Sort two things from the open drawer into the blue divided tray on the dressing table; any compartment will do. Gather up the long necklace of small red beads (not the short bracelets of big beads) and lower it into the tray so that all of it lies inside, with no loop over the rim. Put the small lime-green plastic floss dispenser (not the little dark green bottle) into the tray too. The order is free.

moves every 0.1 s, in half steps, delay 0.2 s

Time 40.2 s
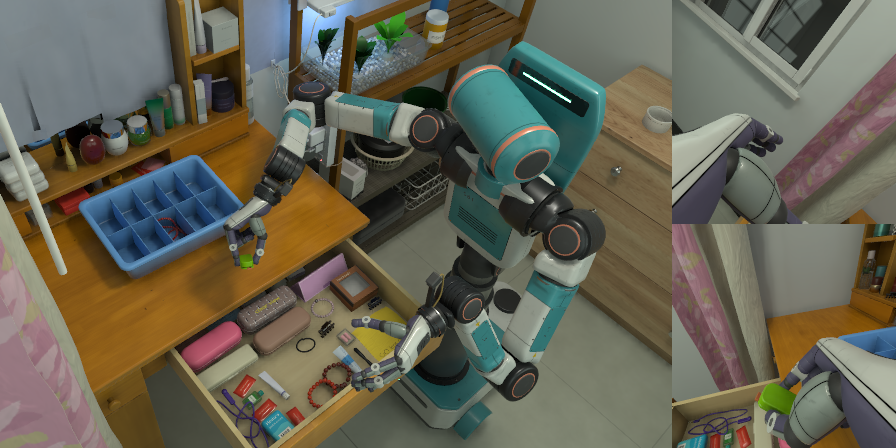C548 R468765465512574434401502485006t515528622i515565623m507532570r492528564l483531557e503747579 L526746399403525505504496600093t515510622i521397619m504395623r487394619l472398598e618803422

R456496538506536500500
R454496540509536499500 L501500503
R450496538511534497500
R448498538514534496500
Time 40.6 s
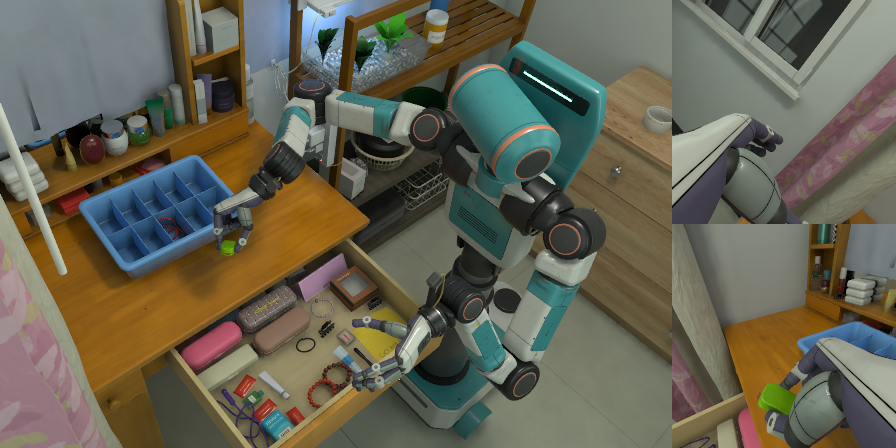C548 R457764473493577437401502513006t515528622i515565623m507532570r492528564l483531557e502745579 L527746399403525504504496600093t515510622i521397619m504395623r487394619l472398598e619803422

R444498537514534496500
R443500534514532494500
R441500532518530491500
R440500529520528490500
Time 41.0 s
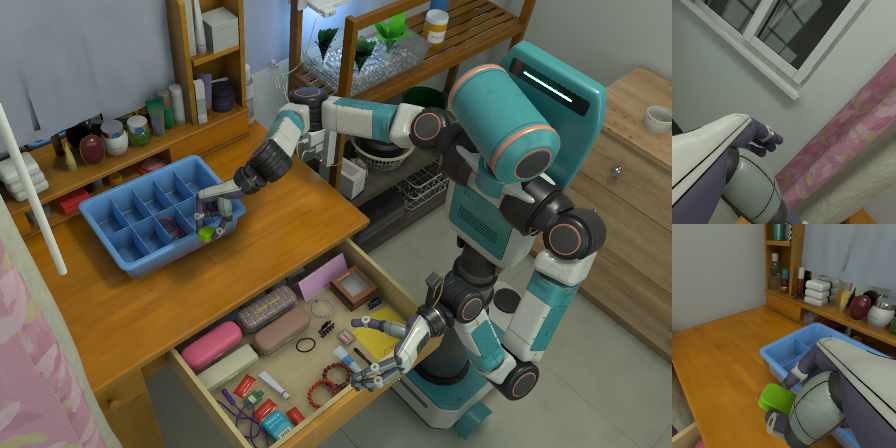C548 R444764482481583448408503539006t515528622i515565623m507532570r492528564l483531557e500747574 L526746399403526505504496600093t515510622i521397619m504395623r487394619l472398598e619803422

R441502527521524488500
R442502523519522487500
R443502521519522487500e479488443
R445504520521522486500e479484441
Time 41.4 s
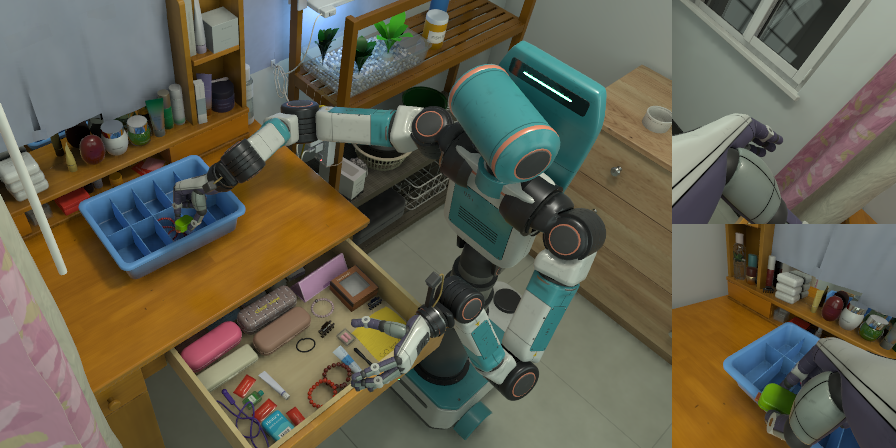C548 R431765489480592465418504557006t515528622i515565623m507532570r492528564l483531557e495749563 L526746399403526505504496600093t515510622i521397619m504395623r487394619l472398598e619803422

R445506520521522486500e482484438
R447510521519520487500
R452512520519518487500
R457520516519516485500
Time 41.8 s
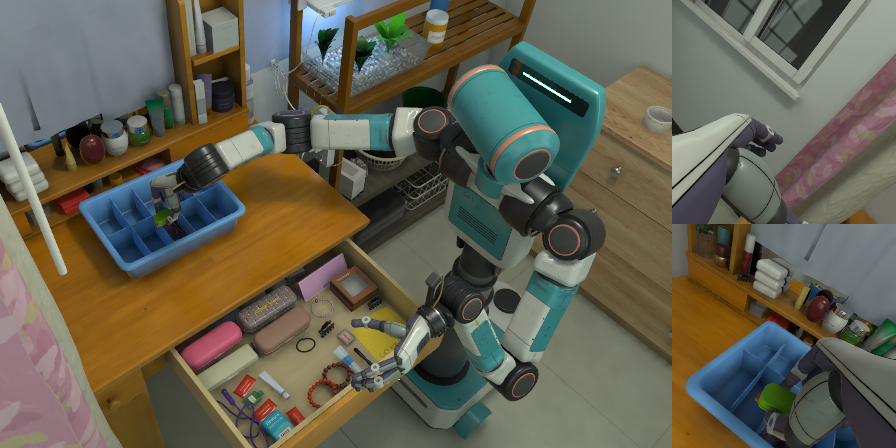C548 R418767495487598483429503570006t515528622i515565623m507532570r492528564l483531557e491746550 L526746399403526505504496600093t515510622i521397619m504395623r487394619l472398598e618803422

R468532509519510485500
R480540504518506485500
R491538503513504487500
R496528501509500492500
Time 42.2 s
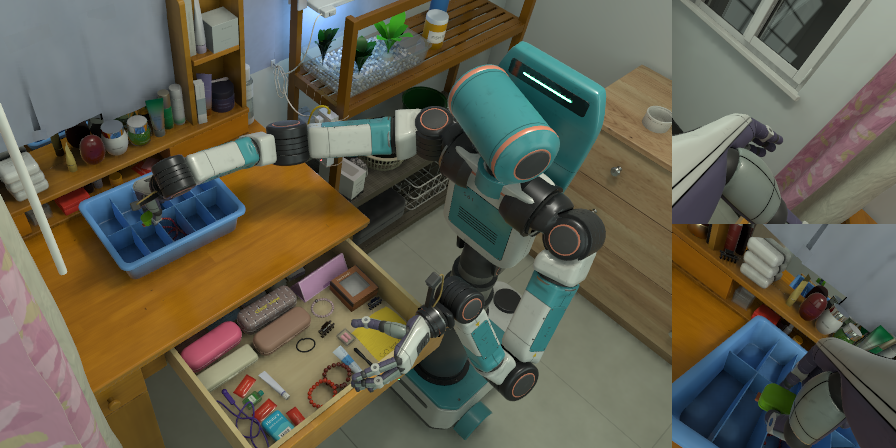C548 R410773498498600498437501577006t515528622i515565623m507532570r492528564l483531557e489742535 L526746399403526505504496600093t515510622i521397619m504395623r487394619l472398598e619803422

R500516500 L502498501
R502502501500500500500
L502498501
L501500498
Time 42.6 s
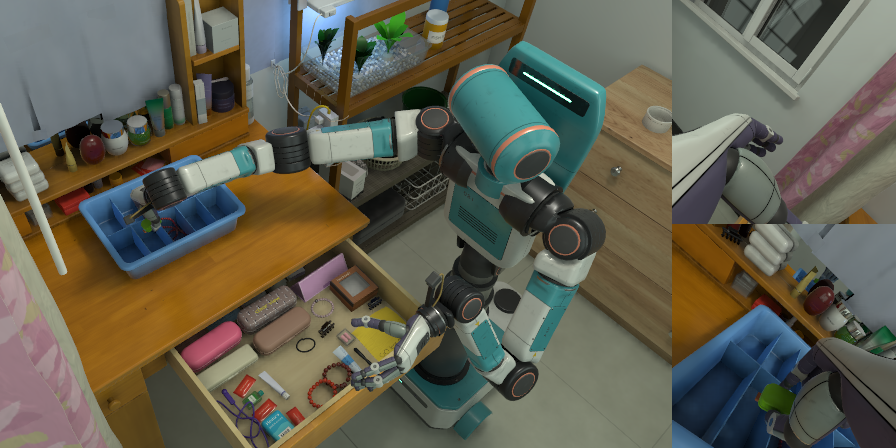C548 R410778499504600503437500578006t515528622i515565623m507532570r492528564l483531557e489742528 L526746399403525505504496600093t515510622i521397619m504395623r487394619l472398598e618803422

hold
R502500501
R502512501
R503522499
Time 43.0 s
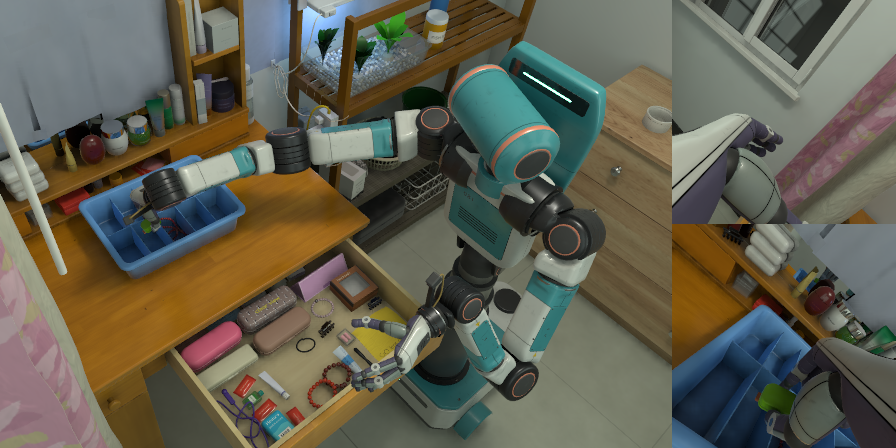C548 R410778498504600503437500578006t515528622i515565623m507532570r492528564l483531557e489742528 L526746399403525505504496600093t515510622i521397619m504395623r487394619l472398598e619803422

R504530501 L499498502
R504532501
R502532501
R500530500
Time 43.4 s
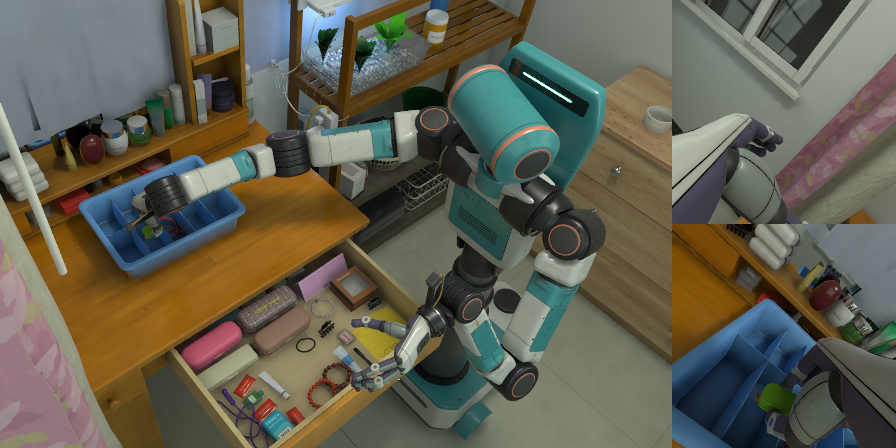C548 R410783498504600503437500578006t515528622i515565623m507532570r492528564l483531557e489744528 L526746399403525505504496600093t515510622i521397619m504395623r487394619l472398598e618803422

R500530500
R500528500
R500524500
R502520501
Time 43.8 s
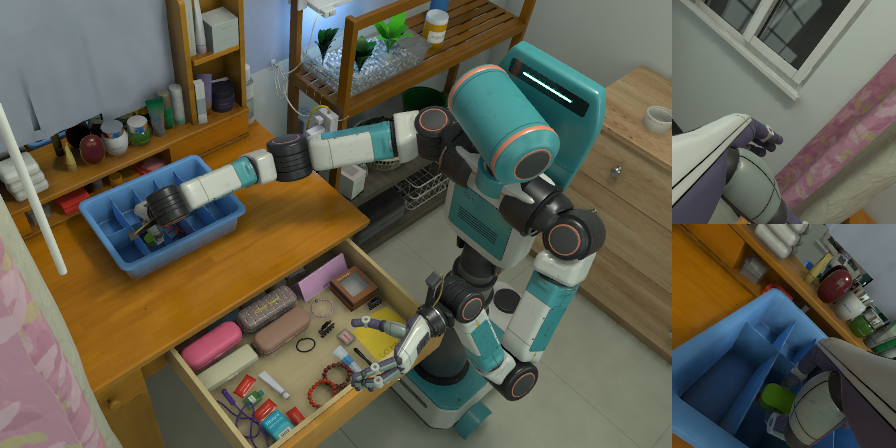C548 R410791498504600503437500578006t515528622i515565623m507532570r492528564l483531557e490747528 L526746399403526505504496600093t515510622i521397619m504395623r487394619l472398598e618803422

hold
R500502500
hold
hold
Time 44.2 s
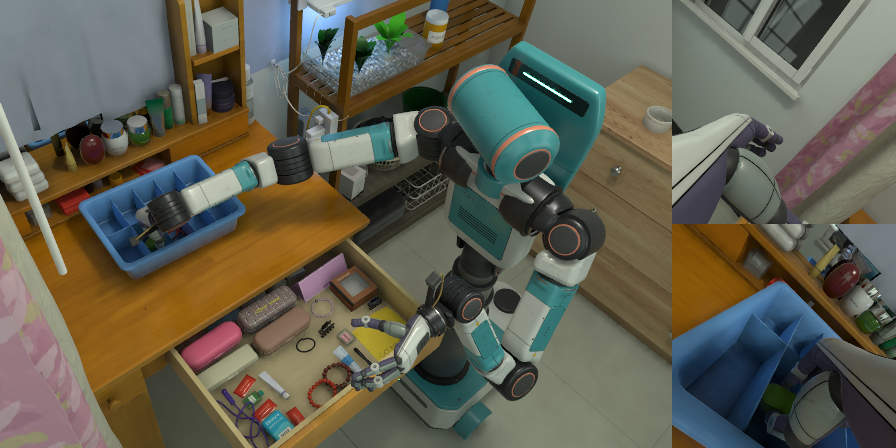C548 R410794498504600503437500578006t515528622i515565623m507532570r492528564l483531557e490749528 L526746399403526505504496600093t515510622i521397619m504395623r487394619l472398598e618803422

Rt501511497i501489498r500501499
Rt500504499i500496499r500500499
Rt500499500i500501500r500499500
Rr500499500
Ri500501500
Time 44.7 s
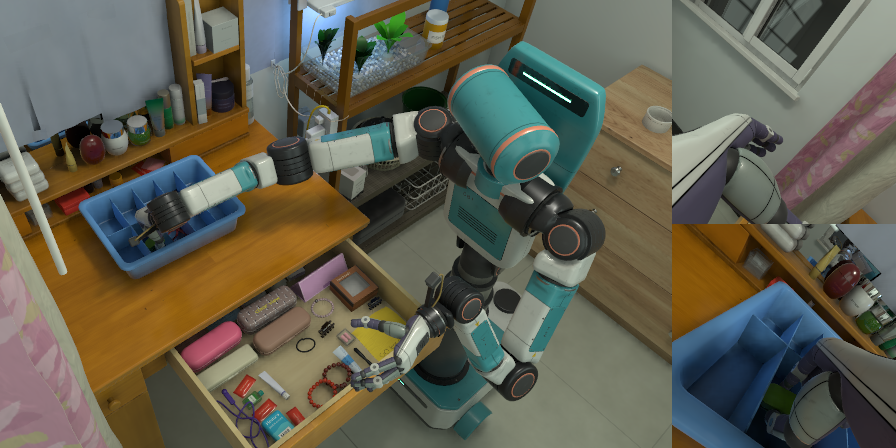C548 R410794498504600503437500578007t515527622i515566623m507532570r492528564l483531557e490749527 L526746399403526505504496600093t515510622i521397619m504395623r487394619l472398598e618803422

Rt500499500i500501500
Rt500497500i500503500 L499500502
Rt500493500i500508500m500500503r500500503l500500503
Rt500494500i500507500m500501507r499502507l500500504
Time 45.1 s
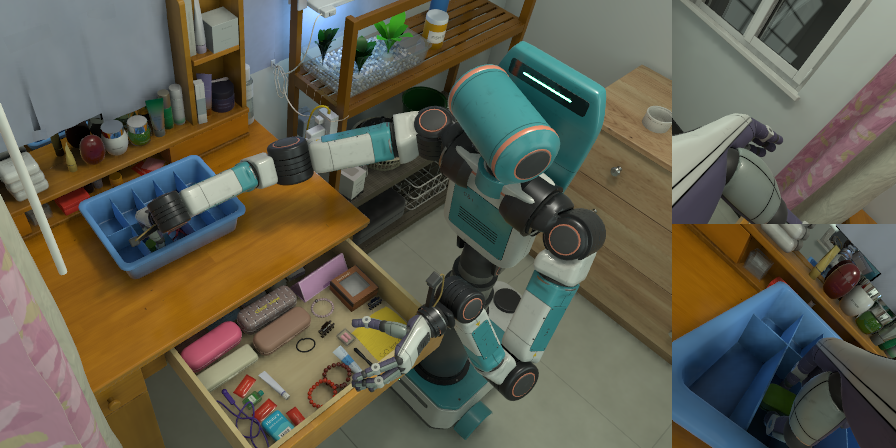C548 R410794498504600503437500578010t515525622i515568623m507532570r493528565l483531557e490749527 L527746399403525505504496600093t515510622i521397619m504395623r487394619l472398598e618803422

Rt500497500m500500509r499502507l500500509
R503498499m499503510r499501506l500500505 L503498499
Rr500501503l499501508
R503496499m500502505r500501503
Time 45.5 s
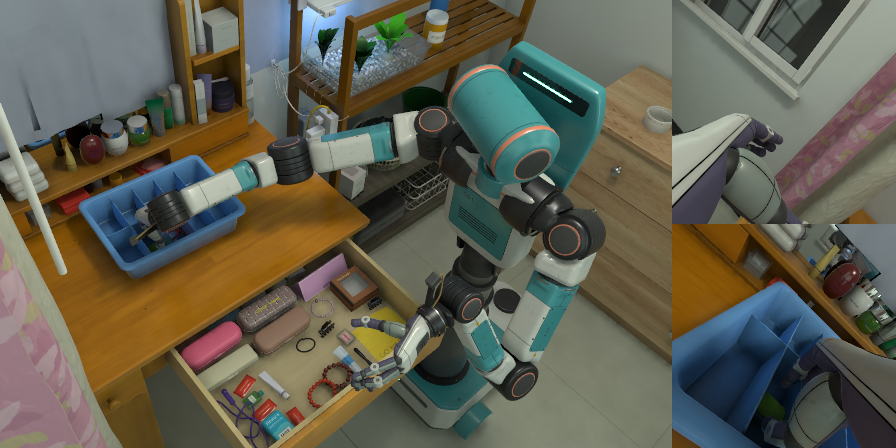C548 R410794498504600503437500578019t515520622i515574623m507533576r492529570l483531561e490749527 L526746399403526505504496600093t515510622i521397619m504395623r487394619l472398598e618803422

R500482500m500501503r500501503l500501506
R500464500m500501503r500501503l500501502
R502448501m500501503l500501502
R504438501499502502500m500501503e494472511
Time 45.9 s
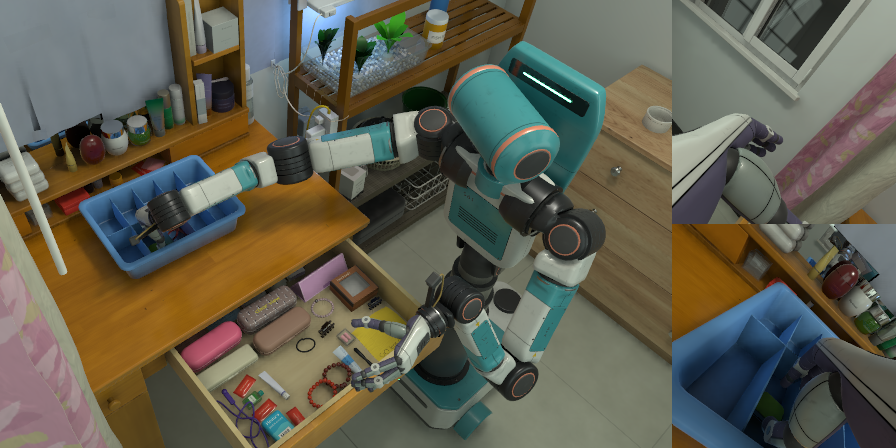C548 R410791498504600503437500578020t515520622i515575623m507535584r492530576l482532569e490748528 L526746399403526505504496600093t515510622i521397619m504395623r487394619l472398598e618803422

R508432502493502508500r499501501e495476534
R513432504489500515500
R517440507486500518500
R518446508483500522500
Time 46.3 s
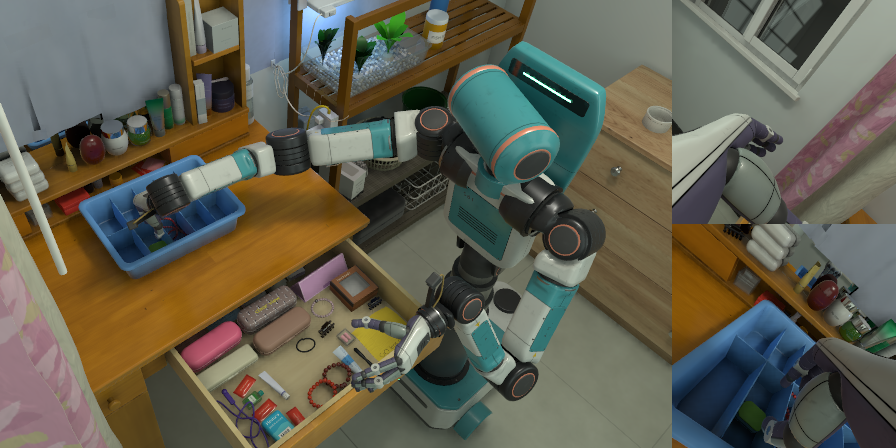C548 R411780498501600501438500578020t515520622i515575623m507536587r492531578l481532570e489744531 L526746399403525505504496600093t515510622i521397619m504395623r487394619l472398598e618803422

R521446507480500523500
R527448507479500525500
R533448508479500527500 L502498501
R539448510477500526500
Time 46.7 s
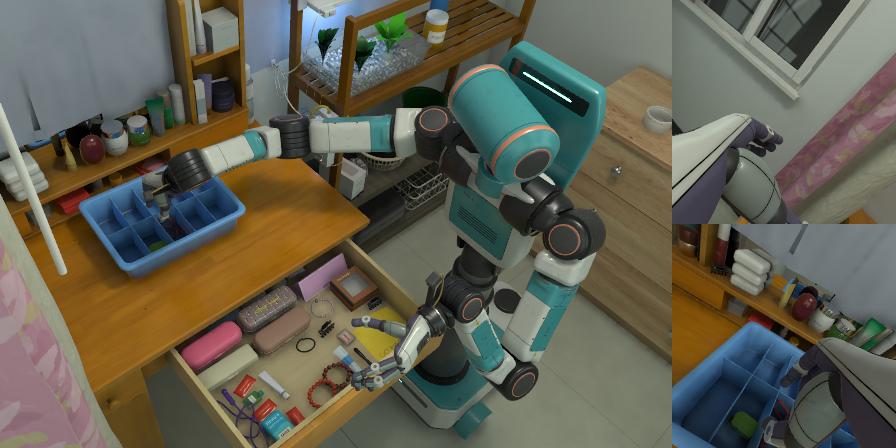C548 R414767499484598488438499579020t515520622i515575623m507536587r491532578l481533570e490744545 L526746399403526505504496600093t515510622i521397619m504395623r487394619l472398598e618803422

R546448513477500526500
R554448515479500527500
R552452515479500525500e522486568
R546460513480500523500 L499500502
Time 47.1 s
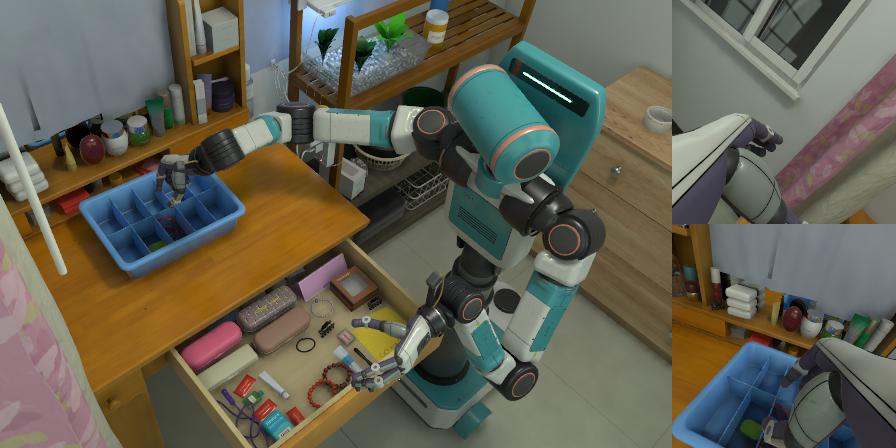C548 R422755501464589472438500579020t515520622i515575623m507536587r491532578l481533570e493745560 L526746399403526505504496600093t515510622i521397619m504395623r487394619l472398598e618803422

R535472509486500517500
R522480505493498510500
R510490503496498505500
R503496503
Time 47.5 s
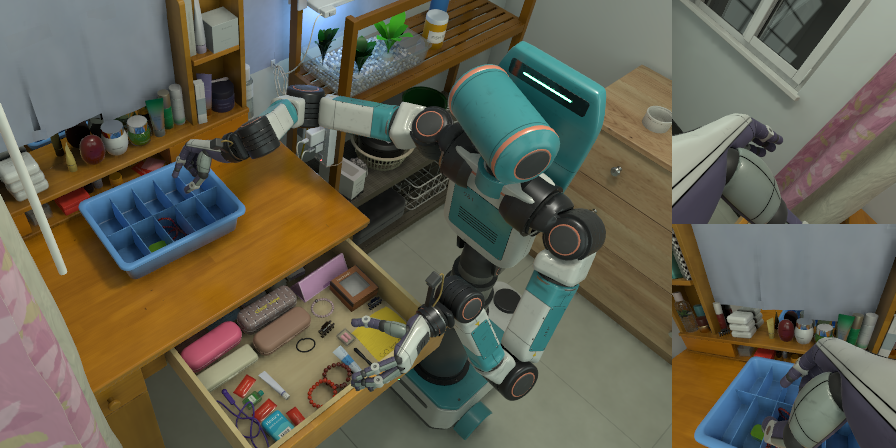C548 R432745503448576460438500579020t515520622i515575623m507536587r491532578l481533570e498742573 L526746399403525505504496600093t515510622i521397619m504395623r487394619l472398598e618803422

hold
hold
hold
hold
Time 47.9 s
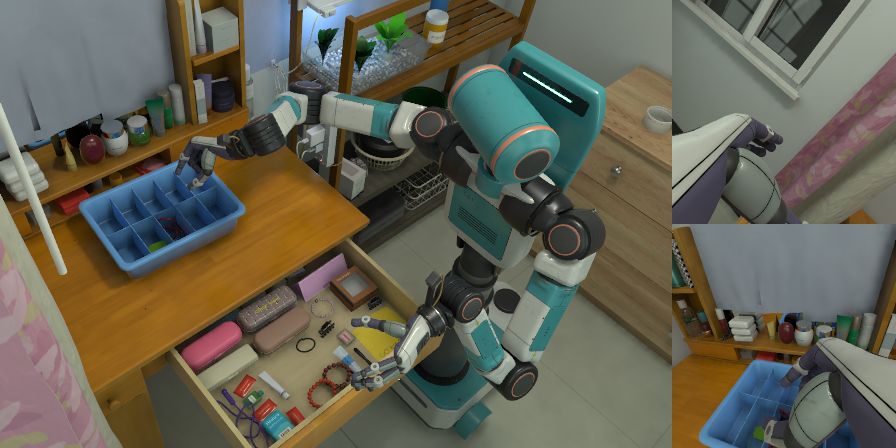C548 R433744503448575459438500578020t515520622i515575623m507536587r491532578l481533570e499742574 L526746399403526505504496600093t515510622i521397619m504395623r487394619l472398598e618803422

R500498500
R499498502
hold
L498500499
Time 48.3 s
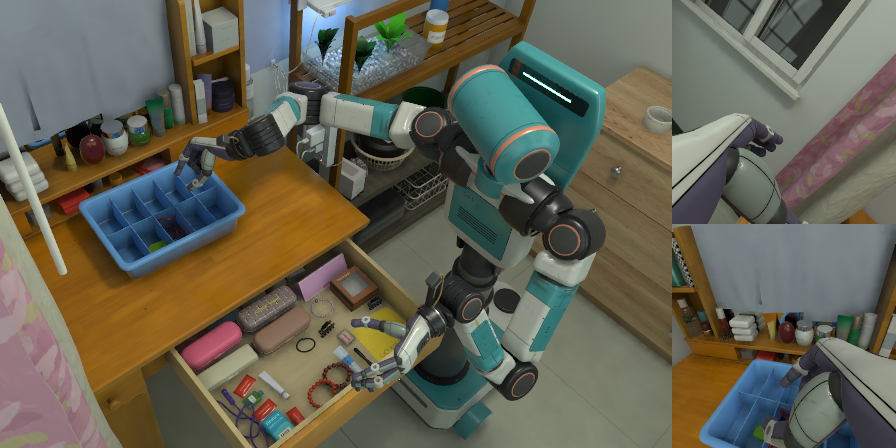C548 R433744503448575459438500578020t515520622i515575623m507536587r491532578l481533570e498742574 L527746399403525505504496600093t515510622i521397619m504395623r487394619l472398598e619803422

hold
R502498501
hold
hold
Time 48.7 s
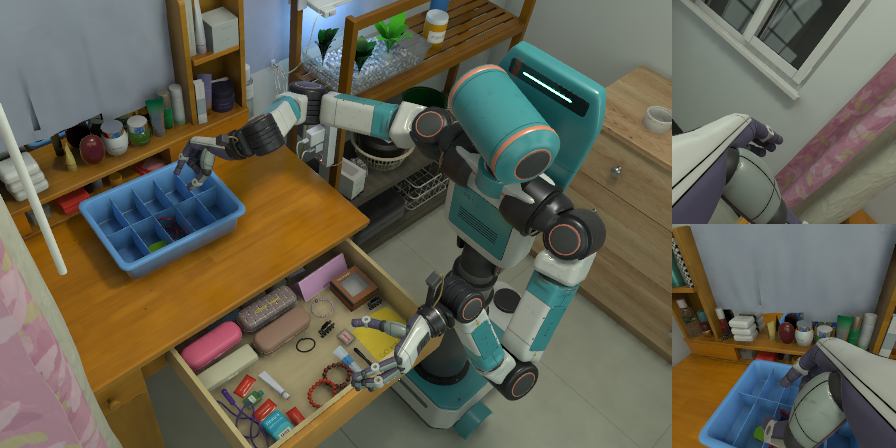C548 R432744503448575459438500578020t515520622i515575623m507536587r491532578l481533570e498742574 L526746399403525505504496600093t515510622i521397619m504395623r487394619l472398598e618803422

hold
hold
hold
hold
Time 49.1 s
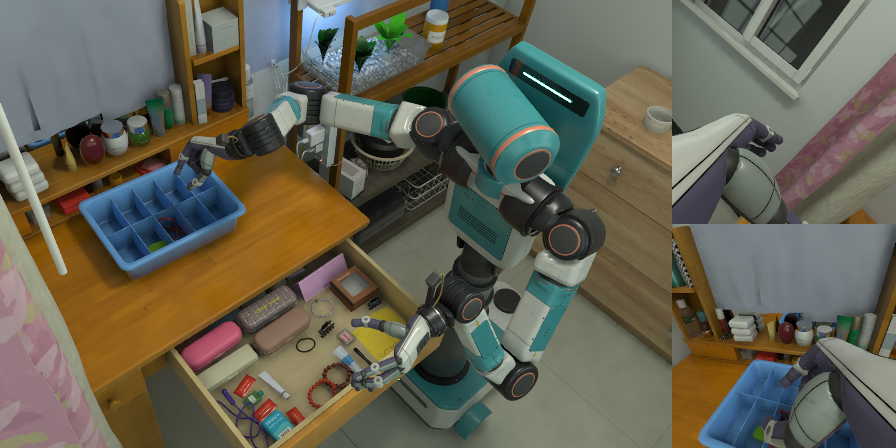C548 R432744503448575459438500578020t515520622i515575623m507536587r491532578l481533570e498742574 L526746399403525505504496600093t515510622i521397619m504395623r487394619l472398598e618803422

hold
hold
hold
hold
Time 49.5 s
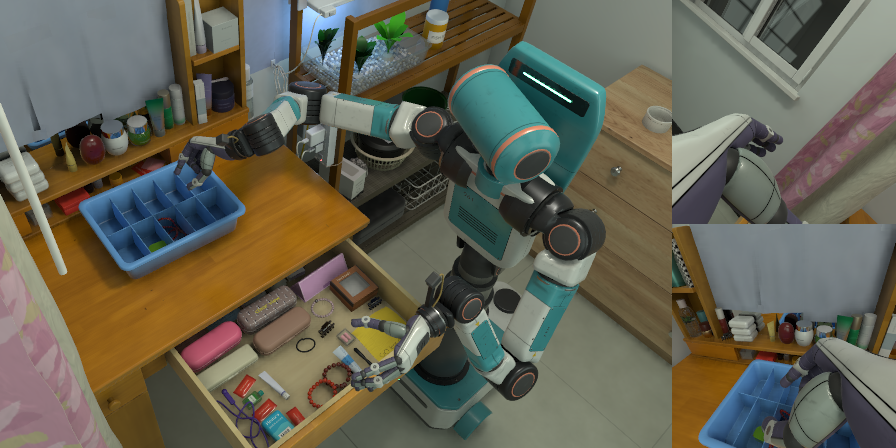C548 R432744503448575459438500578020t515520622i515575623m507536587r491532578l481533570e498742574 L526746399403526505504496600093t515510622i521397619m504395623r487394619l472398598e618803422

hold
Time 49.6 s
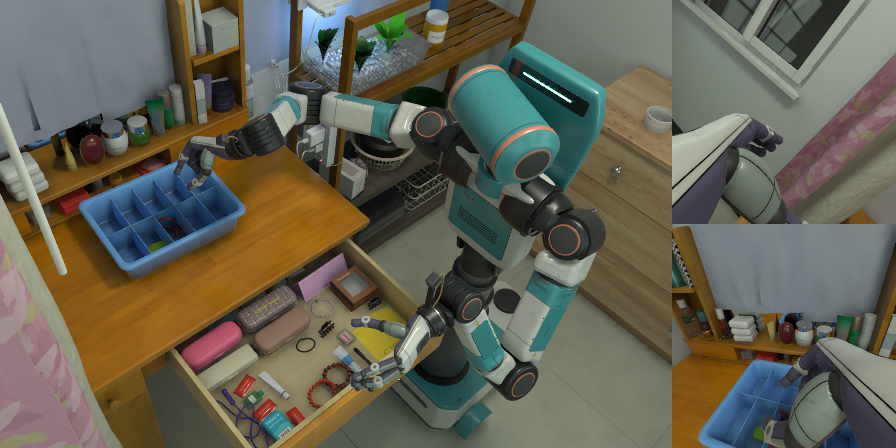C548 R432744503448575459438500578020t515520622i515575623m507536587r491532578l481533570e498742574 L526746399403526505504496600093t515510622i521397619m504395623r487394619l472398598e618803422

hold
hold
hold
hold
R502498501 L504498501
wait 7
L500498500
done
